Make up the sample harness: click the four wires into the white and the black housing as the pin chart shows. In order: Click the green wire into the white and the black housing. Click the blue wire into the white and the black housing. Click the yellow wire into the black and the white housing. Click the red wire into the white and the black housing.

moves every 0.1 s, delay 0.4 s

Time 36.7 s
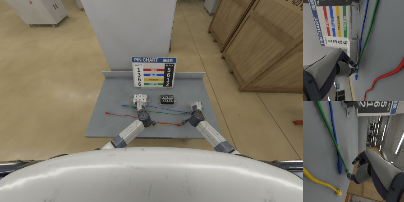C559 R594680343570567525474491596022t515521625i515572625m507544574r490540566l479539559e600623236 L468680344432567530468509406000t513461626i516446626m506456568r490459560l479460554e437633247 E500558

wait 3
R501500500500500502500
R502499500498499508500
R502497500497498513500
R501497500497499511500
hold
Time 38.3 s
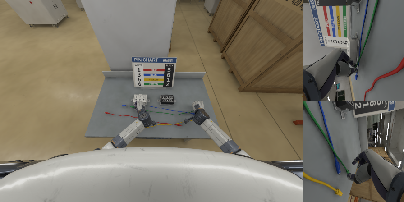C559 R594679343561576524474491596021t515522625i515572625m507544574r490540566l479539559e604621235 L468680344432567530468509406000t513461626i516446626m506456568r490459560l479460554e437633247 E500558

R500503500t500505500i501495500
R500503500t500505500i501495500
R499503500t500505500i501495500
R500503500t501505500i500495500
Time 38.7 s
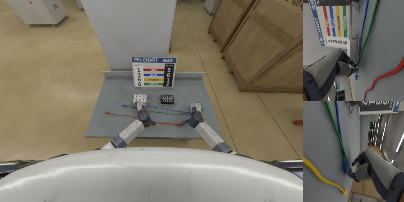C559 R595683342570567524477490597010t515530625i515565625m507544574r490540566l479539559e597624235 L469680344432567530468509406000t513461626i516446626m506456568r490459560l479460554e437633247 E500558

R500503500t501506500i500495500e501499502
Rt502506500i500495500e502499502
Rt503506500i501495500
Rt502508499i501494499
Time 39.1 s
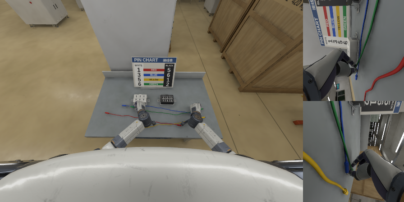C559 R595684342571566524476490597001t514535625i516559626m507544574r490540566l479539559e597625235 L468680344432567530468510406000t513461626i516446626m506456568r490459560l479460554e437633248 E500558

Ri501493498
Ri501495499
Rt503509497i502490497m500500498r500500498l500500499
R501501500t503510497m500500497r500500497l501500497
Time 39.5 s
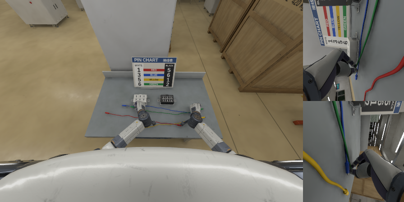C559 R595685342571566524476490597000t513539625i516555626m507544574r490540566l479539559e597624236 L468680344432567530468510406000t513461626i516446626m506456568r490459560l479460554e437633248 E500558

R501497500i502489497m500500497
R500492499m500500497r500500497
R500487499m500500497r500500497l500500498
R499485499t502509497i501493498m500500497l500501498
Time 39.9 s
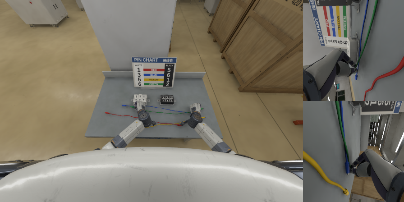C559 R595684342571566524476490597000t513540626i516555626m507544574r490540566l479539559e597624236 L468680344432567530468510406000t513461626i516446626m506456568r490459560l479460554e437633248 E500558

R499489500i500493498m500500497r500501498
Rm500500499l500501499
hold
R500500500
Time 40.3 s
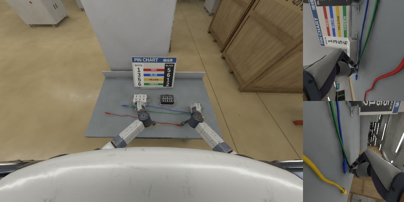C559 R594683341571567524476490597000t514539626i517553626m507544570r490540563l479539556e598624235 L468680344432567530468509406000t513461626i516446626m506456568r490459560l479460554e437633247 E500558

hold
R500498500500501504500 L499497500499499496500
R501493501499502510500l500500501 L498493501498498489500
R503487503499503516500 L497487503498497483500e487499498
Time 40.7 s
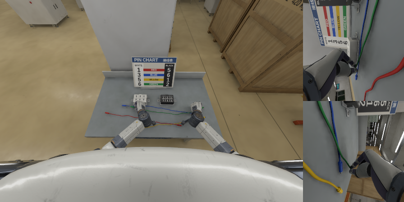C559 R594679341571567524476490597000t513539625i516553626m507544568r491541560l479540554e599623234 L468680344432567530468509406000t513461626i516446626m506456568r490459560l479460554e437633247 E500558

R504483506499503519500 L497482504498496480500e480497504
R503479510499503520500 L496478507498496480500e478495508
R503476515498503519500 L496476509497496480500e483496507
R501474518498503519500 L497474512497496480500
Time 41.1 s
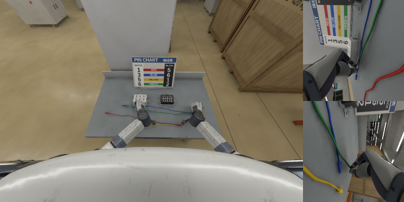C559 R594679342567570523478490597000t513539625i516553626m507544568r491541560l479540554e600623234 L468679344435571528470510405000t513461626i516446626m506456568r490459560l479460554e436633247 E500558

R498473520498503519500 L498473513497496480500
R492473522499503519500 L500473514498496481500
R485474523499504519500 L501474515498497481500
R477478524498503519500 L503477515498497480500
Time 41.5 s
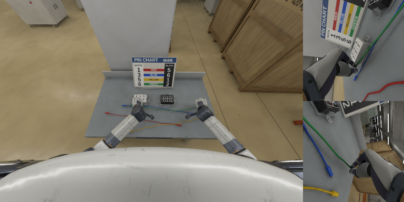C559 R595672345549585519485487598000t513539625i516553626m507544568r491541560l478540555e607618236 L468672346454586523478514404000t513461626i516446626m506456568r490459560l479460554e429632249 E500558

R470481524498503519500 L505480516497496480500
R465485524499503519500 L507484515497496480500
R460489523499504519500 L509488514497496480500
R457494521499503519500 L509493513498496480500e499497508
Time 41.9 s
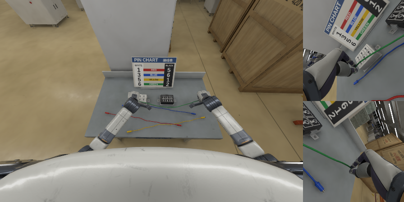C559 R592663352530594516491486599000t513539625i516553626m507544568r491541560l478540555e610615244 L468664350474595519486516402000t513461626i516446626m506456568r490459560l479460554e427631251 E500558

R454497518499503519500 L509498511498496480500e492496509
R453500515498503519500 L509500509498496480500e490496507
R452501511498503519500 L510501507497497480500
R454500508499503519500 L510501504497496480500
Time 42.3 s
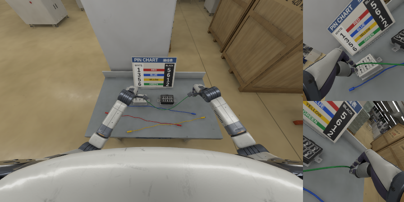C559 R578656361503599513500487599000t513539625i516553626m507544568r491541560l478540555e605617253 L472656356502599515495515401000t513461626i516446626m506456568r490459560l479460554e429630255 E500558

R455501503499503519500 L510502502497496480500
R459501501499503519500 L509502500498496480500
R462502500499503519500 L508502500498496481500
R469505500499504519500 L506505499498496480500
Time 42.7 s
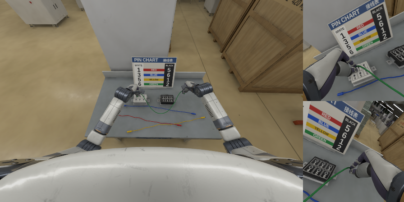C559 R559655367479597511507490599000t513539625i516553626m507544568r491541560l478540555e595622260 L477655360527595513504512401000t513461626i516446626m506456568r490459560l479460554e427629257 E500558

R475509500498504519500 L505510499497496480500
R484514500498503516500 L502515500498497483500
R491518500499502512500 L501518500499498488500
R497517500500501506500 L500517500499499494500
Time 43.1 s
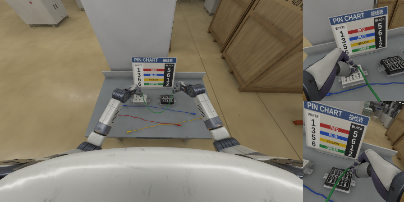C559 R542656368456589511513494599000t513539625i516553626m507544568r491541560l478540555e585625261 L481656361550586512511507401000t513461626i516446626m506456568r490459560l479460554e428630255 E500558

hold
hold
R500500500500500500500
L500500500
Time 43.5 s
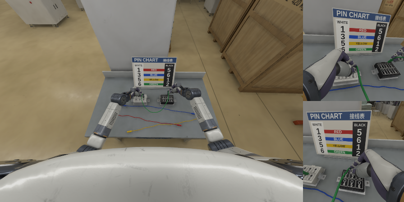C559 R534659368440579511517500599000t513539625i516553626m507544568r491541560l478540555e581628259 L483659361567574512516501401000t513461626i516446626m506456568r490459560l479460554e428631252 E500558

hold
hold
hold
R500501498 L499501500
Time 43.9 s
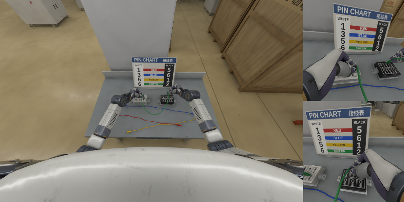C559 R534662368437577511518500598000t513539625i516553626m507544568r491541560l478540555e580628258 L483662361569571512517500401000t513461626i516446626m506456568r490459560l479460554e428631252 E500558

R499502496 L498501500
R500503496 L497502501
R501503499 L497503501
R503503501 L498503501
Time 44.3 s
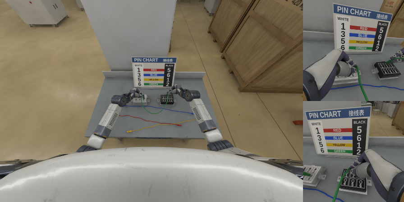C559 R534662368437577511518500598000t513539625i516553626m507544568r491541560l478540555e580628258 L483662361569572512517500401000t513461626i516446626m506456568r490459560l479460554e428631252 E500558

R503503502 L498503500
R503503502 L498503500
R503503502 L498503500
R504503502499500496500 L499503500499500504500
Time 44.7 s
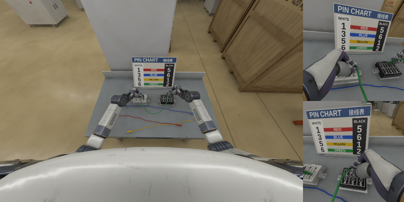C559 R534663367437577511518500598000t513539625i516553626m507544568r491541560l478540555e580628258 L482663361569572512517500401000t513461626i516446626m506456568r490459560l479460554e427631252 E500558

R503503502498500492500 L501502500498500509500
R498502502497500488500i501493498l500500499 L506501502497500514500e507499509
R492502503497500485500t502511497i501492497m500500499r499501499 L511500504497500517500e506497515
R492502507497500484500i502491497 L509500507497500519500e502495522
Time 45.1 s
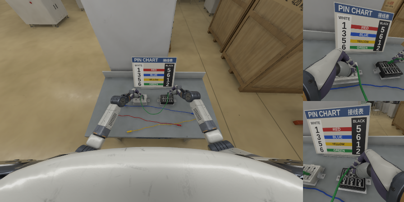C559 R535664368437577512518500598000t513539625i516553626m507544568r491541560l478540555e581628258 L481664361569571512517500401000t513461626i516446626m506456568r490459560l479460554e427631252 E500558

R494502510497500484500m500500498r500501499l501501499 L505501509497500520500t503488497i502511497e500493525
R500503507496500484500r500501499 L499502507497500519500t503487497m500500499r500500499e500493522
R501504502496500484500t502511497i501490497 L498504501497500518500i502512496l500500499e499494518
R501505498497500487500l500500499 L500505498497500514500m500499498r500500498l500499499e498495513
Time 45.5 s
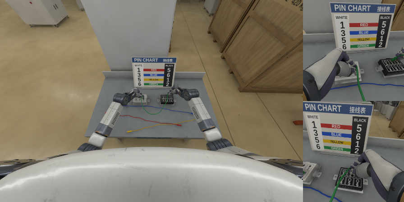C559 R535664369445583510518500598000t513539625i516552626m507544568r490541560l478540555e579628261 L482664361560579510517500401000t513461626i516446626m506456568r490459560l479460554e429630256 E500558

R499506497498500492500r500500499 L502506497498500510500e497496511
R498506498499500496500 Lr500499499
hold
R499506500 L500506500499500501500
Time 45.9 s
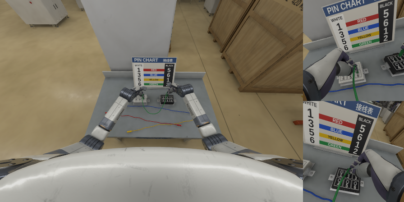C559 R535664371465594506518500598000t514539625i517553626m507544566r490542559l479541554e575627266 L483664363536593507517501401000t513460626i517444627m506456567r490459560l479460554e429628263 E500558

Ll500500499
hold
hold
hold
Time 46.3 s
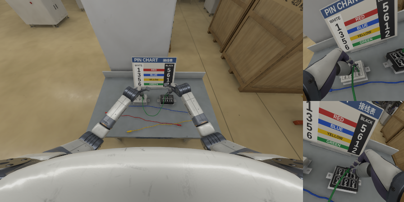C559 R535665371472596506518499598000t513539625i517553626m507544566r490542558l478541553e574627267 L483665363528596506517501401000t513459626i516444627m506455566r490458559l478459553e428627267 E500558

hold
hold
R499507499t502510497i501491497 L500508499
R499509499i501492497 L500510499t502490497i502513496l501500501
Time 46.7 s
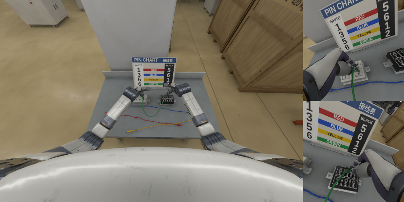C559 R535665371472596506518499598000t513539625i517553626m507544566r490542558l478541553e574627267 L483665363527596506517501401000t513459626i516444627m506455566r490458558l478459553e428627267 E500558

R499511498t502509498i501493498m500500501r500500501l500500501 L499512498t502491497i501512496m500501501r500501501
R499511498i501493498r500499502 L499512498l501501502
R500511499t503507498m500500502l501499502 L499512498i501511497m500501502r500501502
R500512499i501494498m500500502r500499502 L499514498t502491498
R500514499m500500502r500500502l501499502 L499516499m500500502l500500501
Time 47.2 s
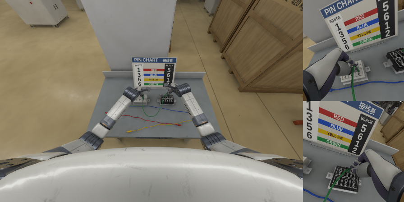C559 R535665371472596506518499598000t513539625i516553626m507544566r490542558l478541553e574627267 L483665363527596506517501401000t513459626i516444627m506455566r490458558l478459553e428627266 E500558

R499516500m500500502 L499517499t502491498r500500501l500500501
R499517500 L499517499
R500517501i500496499 Lm500500501r500500501
R500517500
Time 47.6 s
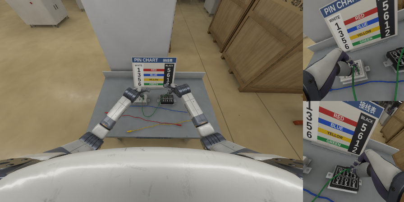C559 R535666371472596507518498598000t513540625i516553626m507544568r490541560l479540555e574627267 L483666363528596507517502401000t513460626i516445627m506457568r490459560l479460554e428627266 E500558

R500517500 Li501510497l501500501
hold
hold
hold
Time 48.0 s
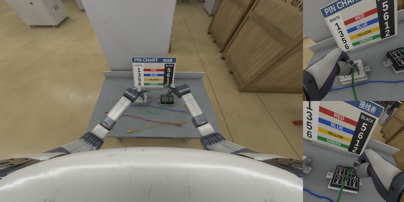C559 R535667372472596507518498598000t513539625i517550625m507544569r490541562l479540556e574627268 L483666364528596507517503401000t513460626i516445627m506456569r490459561l478460555e428627267 E500558

hold
hold
R500518501t502510498i501494498
R499520501t502512497i501493497m500500499r500500499l500500499
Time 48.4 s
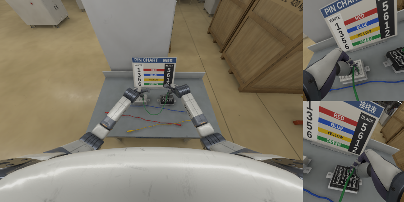C559 R535667372472596507518498598000t513539625i517550625m507544569r490541562l479540556e574627268 L483666364528596507517503401000t513460626i516445627m506456569r490459562l479460556e428627267 E500558

R499520501i501492497m500500498r500500498l500501498
Rm500500497
Rr500501498l500501498
Rm500500499
